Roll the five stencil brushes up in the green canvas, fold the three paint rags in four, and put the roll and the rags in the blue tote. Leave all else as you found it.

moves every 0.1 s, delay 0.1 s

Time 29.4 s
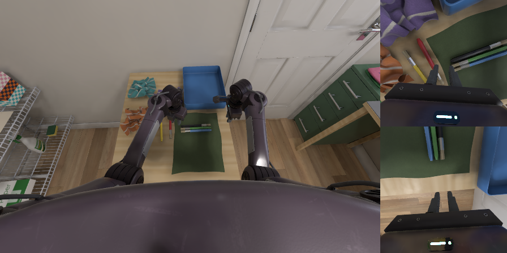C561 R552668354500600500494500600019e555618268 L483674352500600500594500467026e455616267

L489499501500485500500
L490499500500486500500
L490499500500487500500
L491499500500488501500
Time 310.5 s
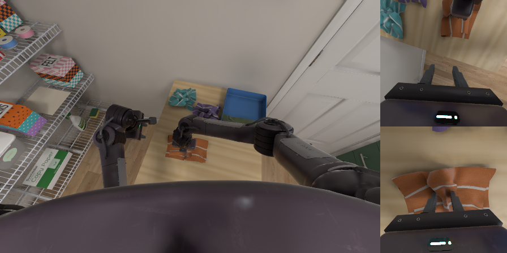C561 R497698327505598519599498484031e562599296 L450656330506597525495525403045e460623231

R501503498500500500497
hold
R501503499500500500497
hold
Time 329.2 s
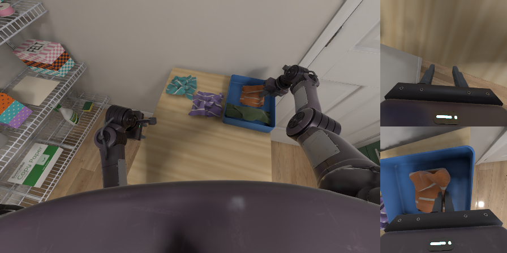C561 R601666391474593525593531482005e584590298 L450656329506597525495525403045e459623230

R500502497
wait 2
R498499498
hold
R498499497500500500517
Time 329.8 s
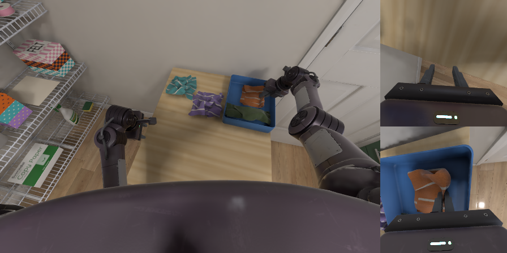C561 R601667391473593525593532483005e585589298 L450656329506597525495525403045e459623230

hold
R499498498
R499497498
R500496498
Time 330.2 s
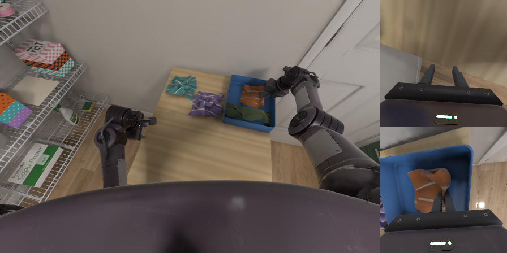C561 R601666391472593525593532483022e585589298 L450656329506597525495525403045e458623230

R501494497
R503492497500501499500
R505490496
R507487496499500498500
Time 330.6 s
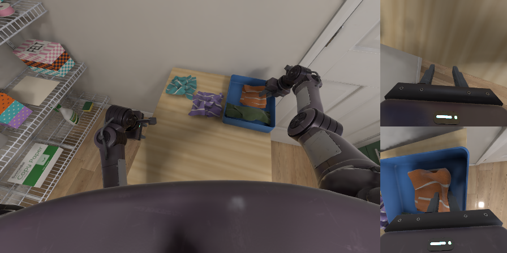C561 R604663390474593525593531482022e585590297 L450656329506597525495525403045e459623230

R506485496499500498500
R504482497500500497500
R500478497499501495500
R497475496498502493500
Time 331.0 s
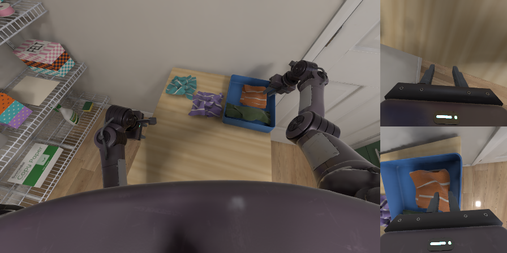C561 R605655390480595524595525481022e583593295 L450656329506597525495525403045e458623229

R496473496498502492500
R495473495498501492500
R491472494498501491500
R487472493498502491500
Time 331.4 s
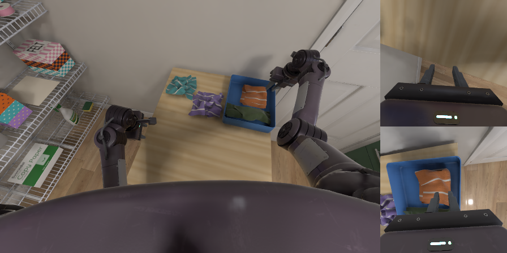C561 R603644388493597522597511478022e578598293 L450656329506597525495525403045e458623230

R484473492498502492500
R483475493498501493500
R486481494498501494500
R490487495499501496500
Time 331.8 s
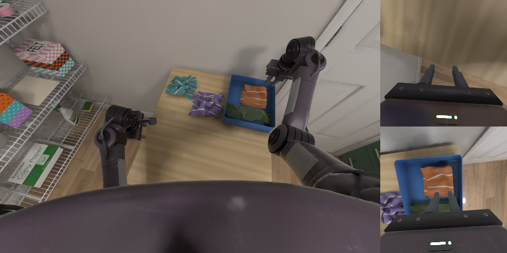C561 R597634385504598519597501476022e573601292 L450656329506597525495525403045e459623230

hold
R498498499
R499499499
hold
R499498499
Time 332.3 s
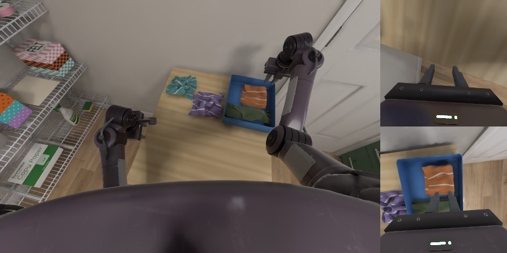C561 R596634385504598519597500476022e572601292 L450656329506597525495525403045e459623230

R499494499e503491503 L499494499e498495502
R499486499e503483503 L500486499e498487502
R500479499e502478502 L500480499e499481503
R500477498e501477501 L499478499e499479503
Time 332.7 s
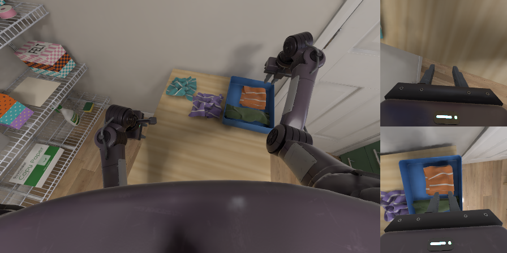C561 R596633385504598519597500476022e573601292 L450655329506597525495525403045e459623229

R499479498e502477501 L499480499e498479502
R499486499e502483501 L499486499e498485502
R499494499 Le498494502
hold
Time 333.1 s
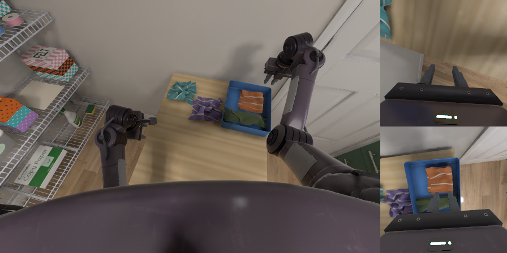C561 R596634385504598519597500476022e573601292 L450656329506597525495525403045e458623229

R499498499
hold
hold
hold
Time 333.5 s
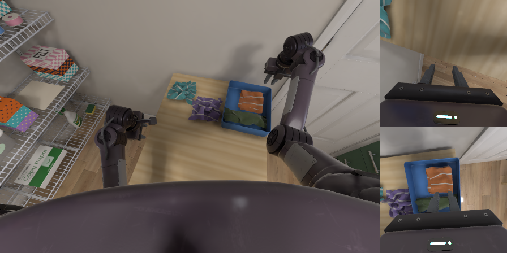C561 R596634385504598519597500476022e573601292 L450656329506597525495525403045e458623229

hold
Le494501499
hold
hold
hold
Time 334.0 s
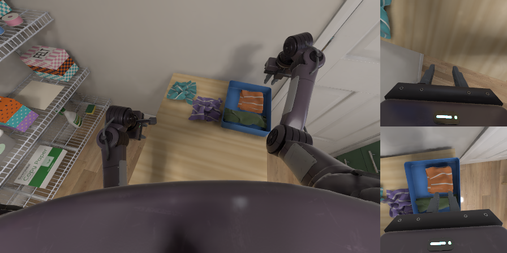C561 R596634385504598519597500476022e573601292 L450656329506597525495525403045e457623228

hold
B500500497
B502501484
B504501467
B505501455
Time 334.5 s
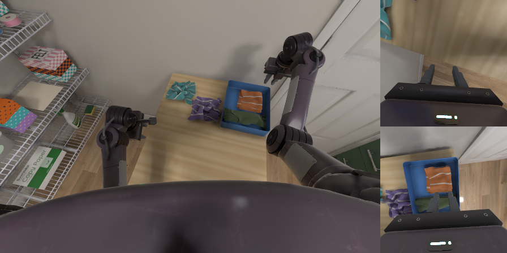C561 R596633385505598519597500476022e573601292 L450656329506597525495525403045e458623229

B505501457
B504501470
B501501488
hold
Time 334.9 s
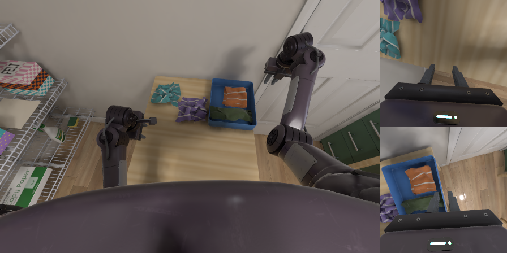C561 R596634385504598519597501476022e572601291 L450656329506597525495525403045e456623228

hold
hold
hold
hold
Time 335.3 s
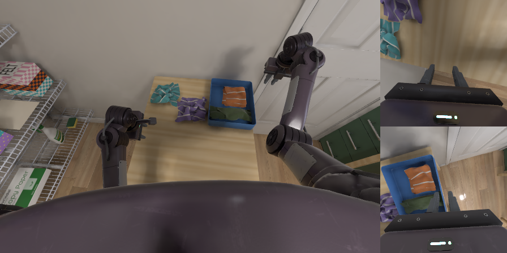C561 R596634385504598519597500476022e573601292 L450656329506597525495525403045e457623229

hold
hold
R494502497501498500523 L501500500500500500505
R488507496501495499500 L503500502499500501500
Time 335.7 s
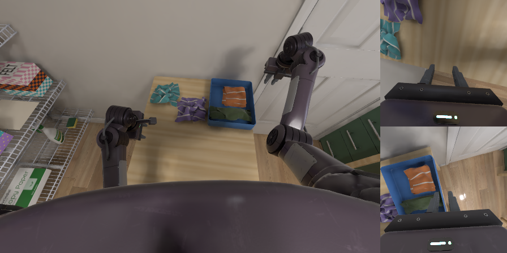C561 R596634385504598519597500476022e572601291 L450656329506597525495525403045e457623228

R481512494501491498500 L505501505
R474517493502488498500 L508502507498500501500
R468520491502485498500 L510502509497501502500
R464521490502484497500 L511503510497501502500
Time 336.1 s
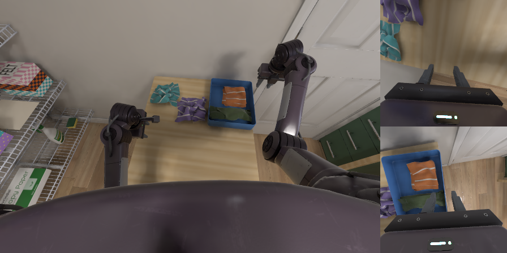C561 R587640383504597522600498491045e568607286 L453657332504597522495522403050e453623233

R462521490502483496500 L512503511498500501500
R462519490502482496500 L512502511498500501500
R465515489501482496500 L512502511498501501500
R468511490500483496500 L511503510498501501500
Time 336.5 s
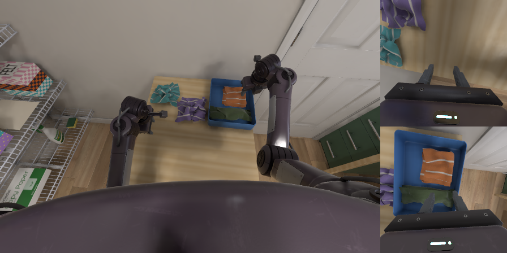C561 R571649378503597526598492517045e566612279 L459658338502598518493518402050e450623240

R468507490499484497500 L511503510498501500500
R468504490499484497500 L511502510498501500500
R467503490499484496500 L511502510498501500500
R467503489498483496500 L511503510498501500500
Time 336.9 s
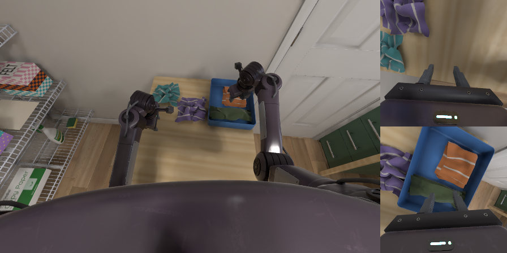C561 R555653374502597525589486544045e563614276 L464660343501599514492515401050e451622247

R467502488497483496500 L511503510
R468502488497483496500 L511503510499501500500
R469502489497483496500 L512503510498501501500
R471503490497483497500 L512503510498501501500
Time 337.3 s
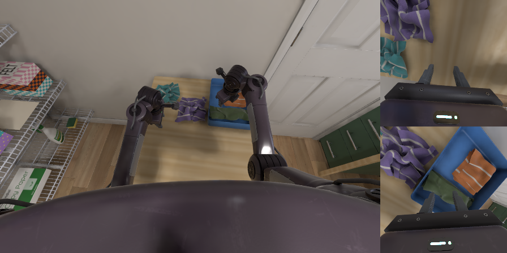C561 R543654370502597522575484564045e558614276 L469661347501599512490512401050e451621254

R474503490497484497500 L511504510498501500500
R476503490497484497500 L511504510
R479504491496484498500 L511504510498500500500
R481506491496484498500 L511505510497500500500
